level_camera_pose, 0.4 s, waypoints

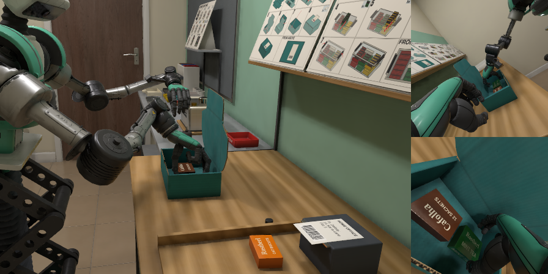R -34 410 1006, 8 93 -37, 98 0 20, 69, tips 15 6 125, 25 95 125, 7 87 125, -10 40 65, -22 40 58. L -107 289 1331, 10 87 -49, -27 50 83, 21, tips 15 -29 124, 21 -65 125, 4 -65 125, -13 -66 122, -28 -67 109. Base. Camera 459, 1 28 96, 100 -3 0
R491603502508593463598500520069t500500500i500500500m500500500r500500500l500500500 L473572583510587451473550583021t500500500i500500500m500500500r500500500l500500500 B500500500

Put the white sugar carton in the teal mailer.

R491586485506593463599500515065i499492501r500500501l500500501 Lt501500500
